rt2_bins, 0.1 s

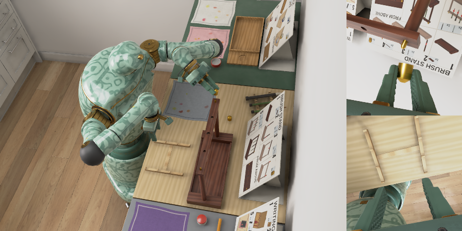R 367 -153 240, 0 1 -100, 25 -97 0, 52. L 540 84 349, 83 -17 -54, 7 98 -21, 20. Base. Camera 1033 -888 1627, -37 49 -79, 87 47 -12

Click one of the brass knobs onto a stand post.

0 128 128 128 128 128 128 133 129 125 128 137 123 118 255 128 128 128
